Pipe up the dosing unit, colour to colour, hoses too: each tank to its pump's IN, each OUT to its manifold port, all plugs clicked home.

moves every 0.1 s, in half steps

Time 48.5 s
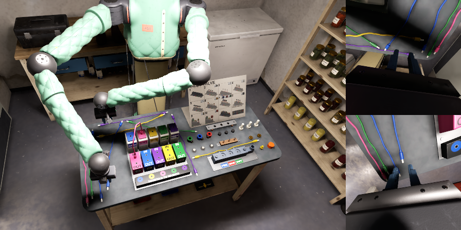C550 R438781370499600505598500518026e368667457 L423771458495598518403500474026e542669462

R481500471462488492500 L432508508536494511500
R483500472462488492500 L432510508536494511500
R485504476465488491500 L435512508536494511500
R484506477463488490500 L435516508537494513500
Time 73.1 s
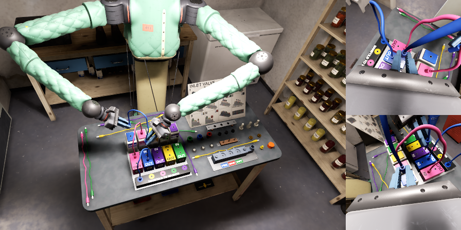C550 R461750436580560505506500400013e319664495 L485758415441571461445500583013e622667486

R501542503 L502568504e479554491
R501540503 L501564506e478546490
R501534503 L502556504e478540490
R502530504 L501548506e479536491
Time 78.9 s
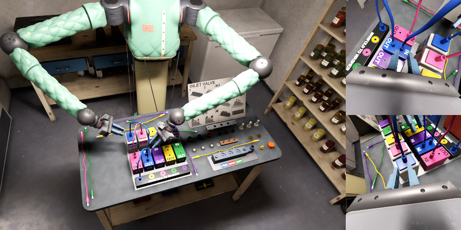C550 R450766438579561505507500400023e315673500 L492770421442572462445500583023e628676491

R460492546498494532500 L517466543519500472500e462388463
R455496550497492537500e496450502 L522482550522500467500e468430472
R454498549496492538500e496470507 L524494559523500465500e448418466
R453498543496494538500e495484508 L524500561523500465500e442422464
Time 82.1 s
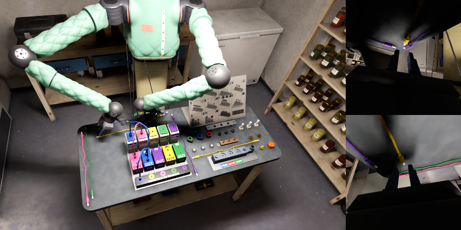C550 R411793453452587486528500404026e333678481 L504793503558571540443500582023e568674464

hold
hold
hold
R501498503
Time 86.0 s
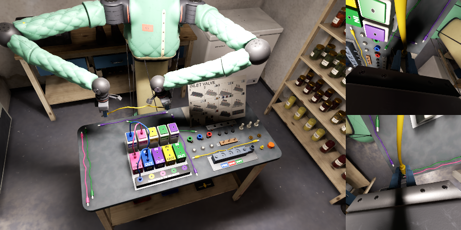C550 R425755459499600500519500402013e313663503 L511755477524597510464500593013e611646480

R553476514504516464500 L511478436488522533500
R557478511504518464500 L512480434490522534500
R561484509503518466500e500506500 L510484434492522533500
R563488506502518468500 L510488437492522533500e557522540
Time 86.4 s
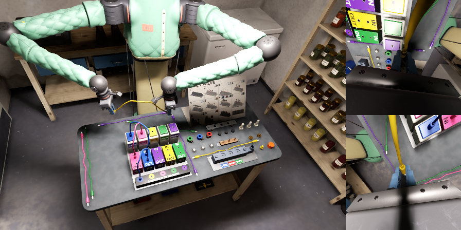C550 R436751461524597502507500400013e311665506 L513751463502600501479500598013e626648490

R564492501500518467500 L507492438494522532500
R565494500500518467500 L505494441495524533500
R568498499499518466500 L503498445497524534500
R570496496498518467500 L502496446499524535500
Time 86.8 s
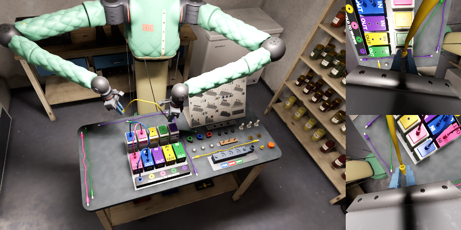C550 R449751460545589498494500400013e311668506 L514751450479598499496500600013e636654497

R572496492495520468500 L502498449500524533500
R571498490495520468500 L504498450501524532500
R574498486493520467500 L502496453502524533500
R574496482492520468500 L501496455505524532500
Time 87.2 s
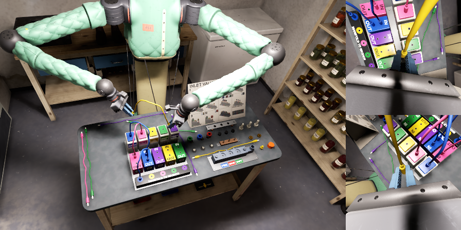C550 R464751458563576488480500402013e314674503 L515750440458591506513500599013e640664502

R578496480491520470500e530550465 L500498457505526532500
R576498476491520470500e533564469 L499498461506526530500
R577498474490520472500e535580473 L501500465507526529500
R571500472490520475500e540590479 L501502469507524526500
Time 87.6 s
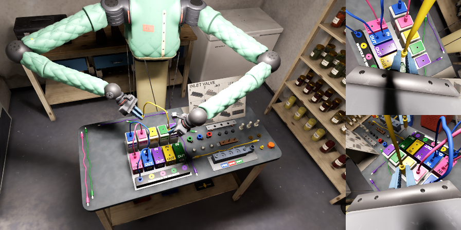C550 R479750452575561474467500406013e319687498 L515751431442579519531500595013e639677502

R568512473490520479500e546600480 L503530473507524522500
R561528473491518485500 L504566479505520515500
R542540480494512491500 L502590487504514508500e454566475
R518542490498506496500e525572509 L502590494501506503500e462554482
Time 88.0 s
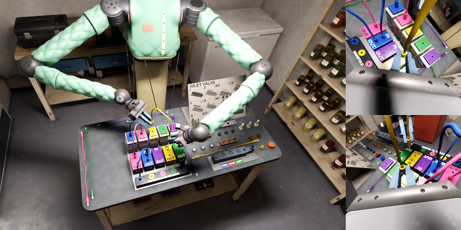C550 R491756447578551463456500410013e327706496 L515762426437571531544500590013e634689499

R503536499e513556516 L501578503e468544486
R501528506e511542512 L501560506
R502516504e511526505 L501538503
R502510501e511520502 L501524503
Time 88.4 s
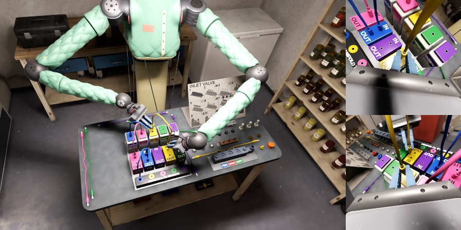C550 R491762446578550462456500410013e328715500 L515776426437571531545500589013e630696498

Re508516503 L502510501
L503504502
hold
R501498503
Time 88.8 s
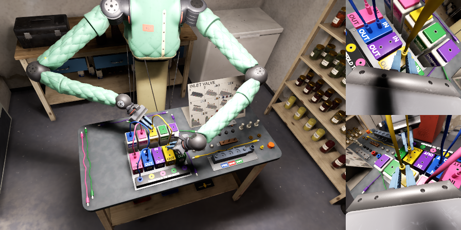C550 R491763446578550462455500410013e329717502 L515778426437571531545500589013e630697498

hold
hold
R502504504497500498500e508522505 L499504502499500502500
R502512504496500495500e508536517 L499512502499500504500
R502514504496500495500e508536517 L499514502
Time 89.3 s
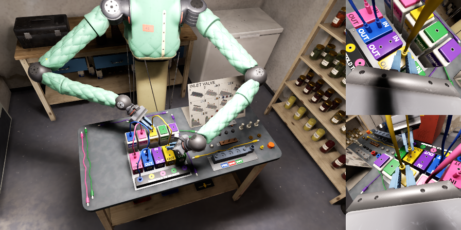C550 R491765446579548461456500410013e329721504 L515780425436570531545501589013e630698498

R503508502e511526509 L501510503
R503508502e511520505 L501508503
R502510501e509518504 L501508503
R501512503e509518504 L502508501
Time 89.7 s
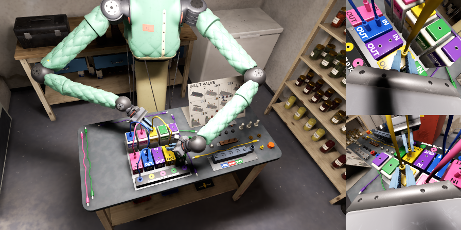C550 R491767446579547461456499410013e329726508 L515782425435570531545501589013e629699498

R502510504e511518502 L502510501
Re508512498
hold
R501504503
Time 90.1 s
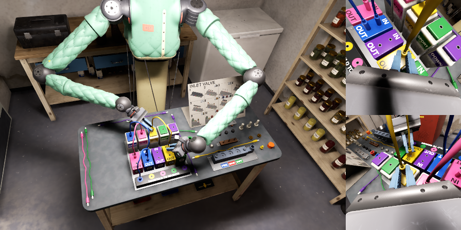C550 R491768446579546460456499410013e330729509 L515782425435569531545501589013e629700498

hold
L501504503
R501510503 L501510503
R501518503 L501516503
R501522503 L501522503
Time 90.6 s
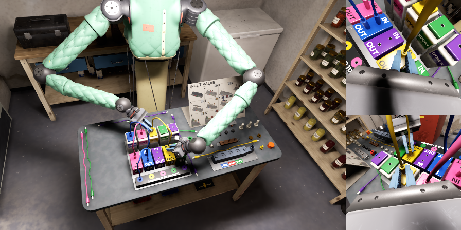C550 R491769446579546460456499410013e330729510 L515784425435569531545501589013e628701498

R501522503e511516502 L501520503
R501526503e511522505 L499524504
R501528503e512520503 L499528504
R501532503 L499532504
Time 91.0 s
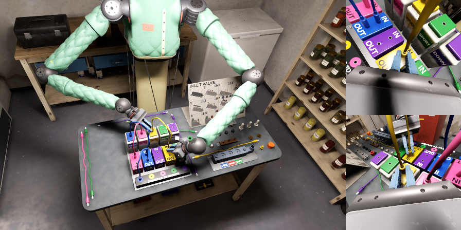C550 R491769446580544459456498410013e330733513 L515785425434569531544502590013e628703498

R502534504 L499530504
R502534504 L499530504
R502532504 L499532504
R502534504 L499534504
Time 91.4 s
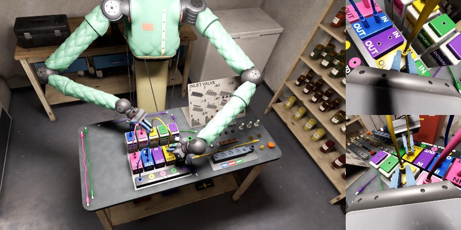C550 R491770446580544459456498410013e331734513 L515785425434568532545501589013e627703498

R502532504 L499532504
R501520503 L499520504
R502508501 L501506503
R502500501 L501498503
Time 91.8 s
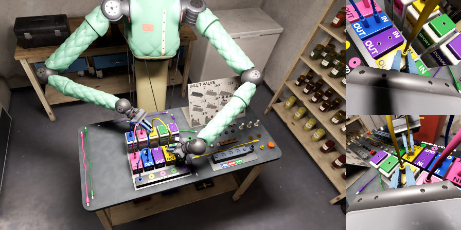C550 R491770446580545461456500410013e331733513 L515785425434568532545501589013e627704498

R501496503 L501494503
R501494503 L501492503
hold
hold
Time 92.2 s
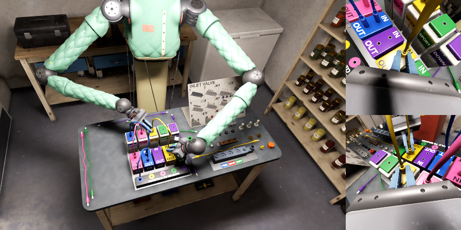C550 R492770446579547461456500410013e330732512 L515785425435569532545501589013e628702498

R500494507498500499500 L501494506500500500500
hold
hold
R501494506500500500500
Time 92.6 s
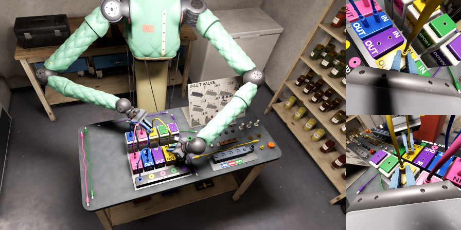C550 R492770446579547461456500410013e330733513 L515785425435569532545501589013e628702499

R501494506500500500510 L501494506500500500510
hold
hold
hold
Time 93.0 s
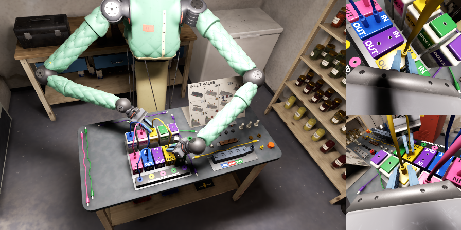C550 R491770446579547461456500410023e330733513 L515785425435570531544501590013e629702499

hold
R501500503
hold
hold
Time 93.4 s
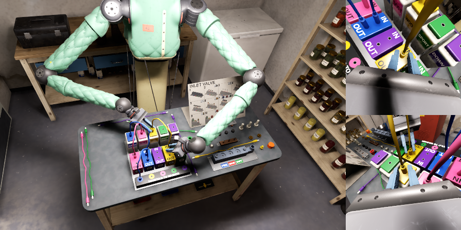C550 R491770447579547461456500410023e330732513 L515784426435570531545501590023e629701499

R497498505 L506492499
R485496509 L515474491498500499500
R470492513 L529446485
R457488522 L537416484
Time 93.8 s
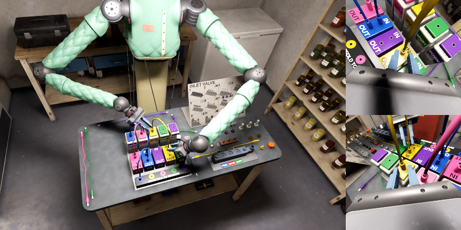C550 R487769448579547461456500410023e327730514 L519778424436570531545501590023e630699499

R458484527501500503500 L537394488
R472484527501500506500 L526384498498500499500e518446498
R485484526504498512500 L519390508497498493503e522440503
R488488533512498522500 L522408517494498487500e523436505
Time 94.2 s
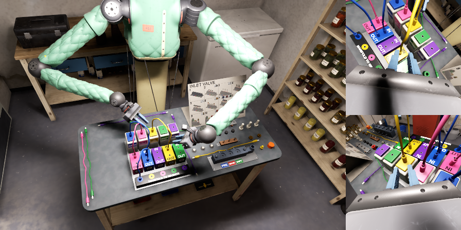C550 R481766453577552462456499410023e322725517 L523756423438573529544501590026e637687501

R481490540515496532500 L531436523490496482500
R479494546516496537500e504454454 L533464526490496479500
R478498545518496538500 L532486528491496477500
R478498545518496538500 L531496530491496477500
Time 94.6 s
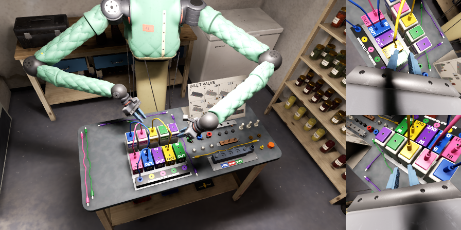C550 R477766462561573471458499409023e321716511 L530750428449583522541501591026e643676505

R475500541518494538500 L532498531490496479500
R475500538518496538500 L533500534491496477500
R477498535516496537500 L533498534491496477500
R477498535515496539500 L533498534489496476500
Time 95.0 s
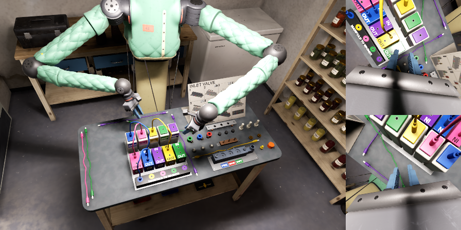C550 R471766469541590482462499408023e325713503 L536750434462591515539501592026e647669509

R475498534515496539500 L533498534491496477500
R475498531517496540500 L533498534491496477500e507470507
R474498528517496540500 L534498536492496476500
R475500527515496539500 L531496537491496477500
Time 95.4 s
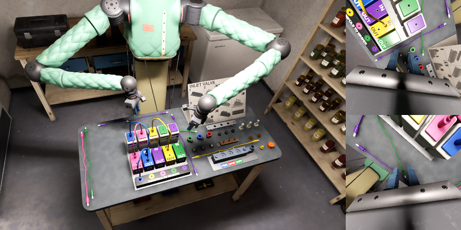C550 R466766475515599494464500407023e332711494 L543750441477597508536501593026e650662513

R475502527515496539500 L531498540492496476500
R475502524514498538500 L531498540494496477500
R476504522514498538500e549498451 L530500541494496477500
R477506521514496538500e552496450 L530500541491496477500e501482503
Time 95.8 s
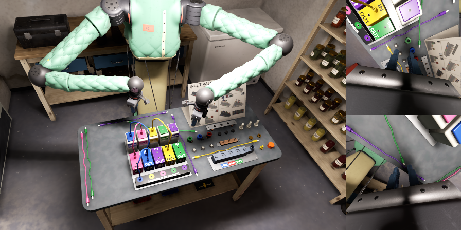C550 R461767479488599504466499406023e340711486 L549750449493600502533501594026e653658516

R475508520515496539500e553478444 L530502541491496477500
R476510518515496539500e555456438 L529502540494496477500
R476514515512498539500e561442433 L527506539494496477500
R477520513512498539500e566442433 L527506539494496477500
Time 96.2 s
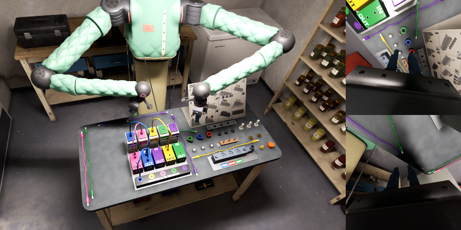C550 R456770483462591512469500405023e351703474 L556752457509599496531501595026e654654518

R480526513512498539500e573448436 L524508540494496477500
R481534511514498538500e581450438 L522514536494496477500
R485548509511498534500e586454442 L515518529494498477500
R489566505508500524500e587468452 L508526517495498482500
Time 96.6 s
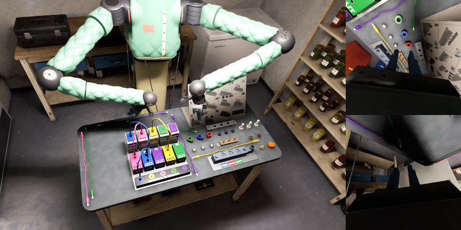C550 R452779484440577519470500405023e366693462 L560755463525597492529500596026e652653516

R495574504505500515500e581476460 L500528507498500489500
R497564501e558486474 L498526503
R499548502 L496518502
R498530503500500500500 L498510503
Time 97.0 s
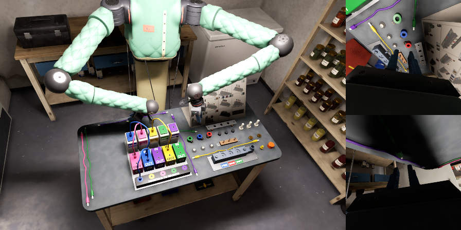C550 R452790484436574520470500405023e378690456 L560760463528596492529500596026e650656513

R497516505 L496502502
L496500502
R499502502
hold
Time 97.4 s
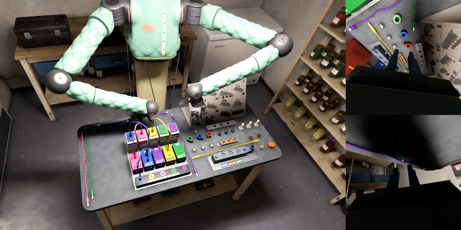C550 R452793484436574520470500405023e378692456 L560761463528596492529500596026e650656513

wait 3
L498496503
hold
R497498501 L496496502
R496498499
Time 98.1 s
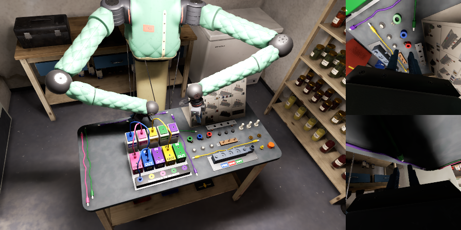C550 R452793484436574520470500405023e378692456 L560761463528596492529500596026e650656513

hold
R496498502 L496496502
hold
hold
R499510502500496500500
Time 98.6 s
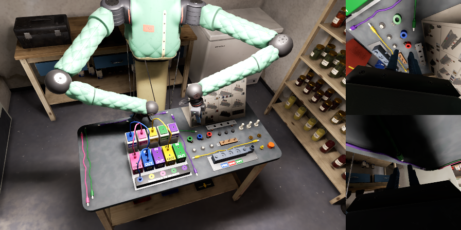C550 R452793484436574520470500405023e378692456 L560761463528596492529500596026e650656513

R499524502500490500500
R498532503500490500500
R498528503
R499522502498498499500
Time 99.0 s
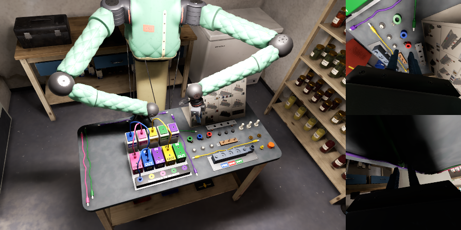C550 R452799484435574517475500403023e380695456 L560761463528596492529500596026e650656513

R497516501e509504501
R497512501
R497512501
R498512503
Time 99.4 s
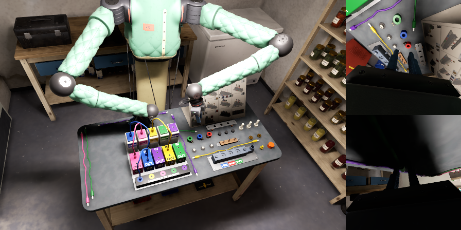C550 R452802484435574516476500403023e382696456 L560761463528596492529500596026e650656512

R499504502
R499500502500500500477
hold
hold
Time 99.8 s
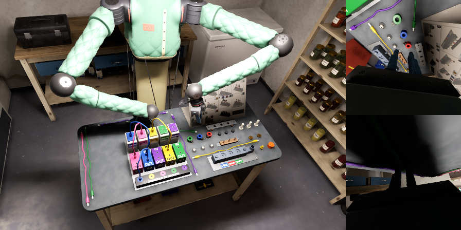C550 R452803484435574516476500403014e382696456 L560761463528596492529500596026e650656512

R497498501
hold
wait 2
R502474501
R506446502
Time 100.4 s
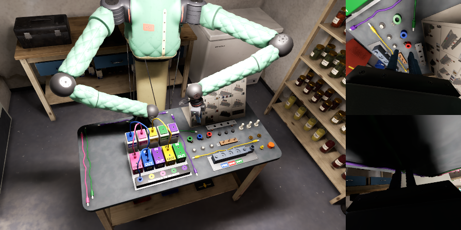C550 R452801484435574516476500403013e382696456 L560761463528596492529500596026e650656512

R514418500
R522400503
R529390510e515438481
R533394519500502500500e536418474
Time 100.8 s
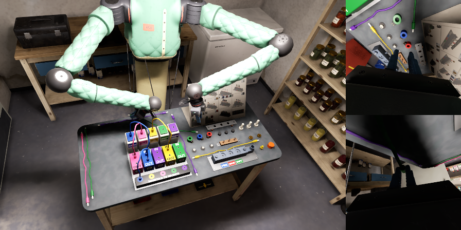C550 R456783484435574516476500403013e382686454 L560761463528596492529500596026e650656512

R541398529e546420473
R541406539502504501500e544444481 L498498503
R528422559502504501500e540446483 L491498506
R503442572500506500500e528442487 L478498512498500499500
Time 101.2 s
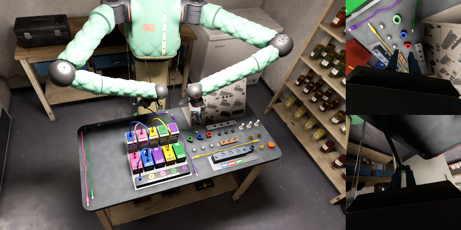C550 R464764492435574517474500403013e390671449 L559761464528596492529500596026e650656512

R457474565e487462501 L447500525498500496500
R418500552 L421508539497500491500
R397526540 L409522543497500483500
R397542533 L416536540494500480500
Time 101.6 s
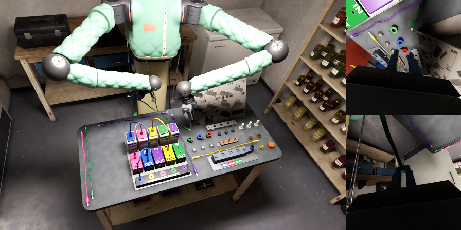C550 R451763503436574518472500404013e381667452 L547763470534594490528500596026e639659500

R404556530e416544536 L423552540493500478500
R415560528e421544537 L434556538493500478500
R419564528e428538536 L438560536493500478500
R422568528500500500500 L441566535494500477500
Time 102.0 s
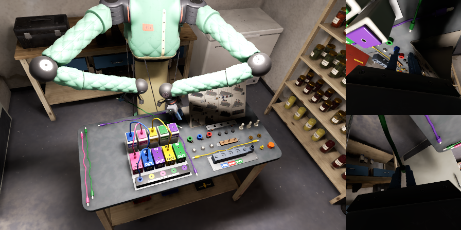C550 R432775509436574519472500404013e365675459 L532775477548587486528500596026e617670483

R431568524 L445566533494500477500
R445566519 L450562529493500478500
R463556512 L465552520495500482500e414552470
R480546508e481536518 L478542515494500487500e437538480
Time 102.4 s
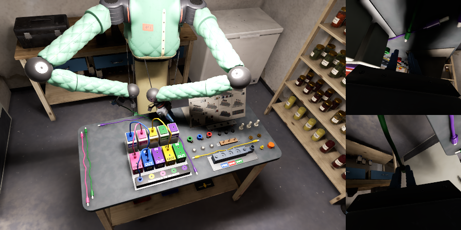C550 R420789512436574519472500404013e357682465 L521788483561578482528500596026e596683474

R495528504e481540521 L493528507497500491500
R499516504e480532520 L499516504
R501506503e488514511 L501506503499500497500
L502502504
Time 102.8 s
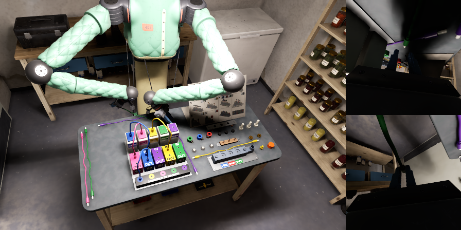C550 R419794513436574519472500404013e353689468 L520792483564574481528500596026e590687472

hold
R502498501 L502498501
hold
hold
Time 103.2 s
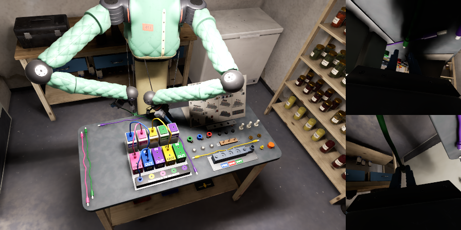C550 R419794513436574519472500404013e353689468 L520793483564574481528500596026e590687472

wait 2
R505496503 L503498502
L506498502
R505496503
R503498502
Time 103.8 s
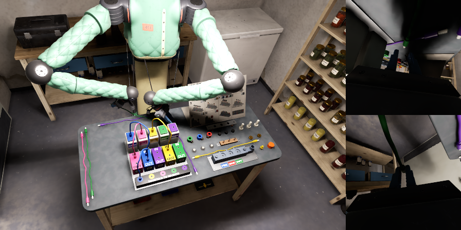C550 R420794513436574519472500404013e353689468 L521793483564574481528500596026e590687472

L501498503
hold
L502502504500498500500
L507512504500494500500
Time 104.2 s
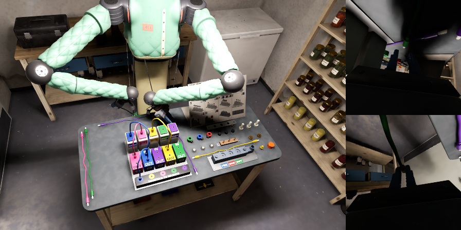C550 R420794513436574519472500404013e354689468 L521793483565574482528500596026e590687472

L508522505500492500500
L506530502
L503530502499498502500
L501526503
